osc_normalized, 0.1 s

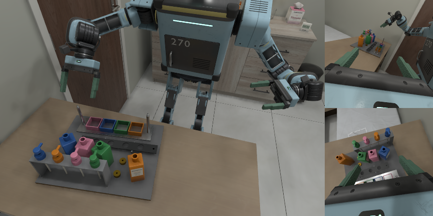R 566 -318 1077, 64 3 -77, 5 -100 1, 110. L 331 324 1052, 38 -92 -7, -92 -39 8, 110. Base. Camera 1041 139 1560, -70 -20 -69, -30 95 3

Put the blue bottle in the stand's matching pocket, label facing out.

[0.013, -0.004, -0.012, -0.001, 0.000, 0.014, -1.00, 0.000, 0.000, 0.000, 0.000, 0.000, 0.000, -1.00, 0.000, 0.000, 0.000]
